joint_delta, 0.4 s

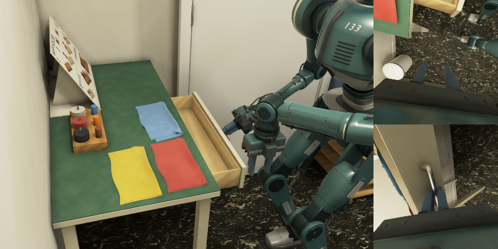R joints -29 15 -15 106 -41 -23 -35, 370 -216 696, 86 0 -50, -50 0 -86, 10. L joints 78 48 -92 103 -100 82 -34, 451 210 871, 0 0 -100, -100 0 0, 40. Torso joints 399. Base. Camera 936 942 1583, -27 -79 -55, -95 31 4

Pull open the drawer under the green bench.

R491497501505496501501496 L500500500501500500500500
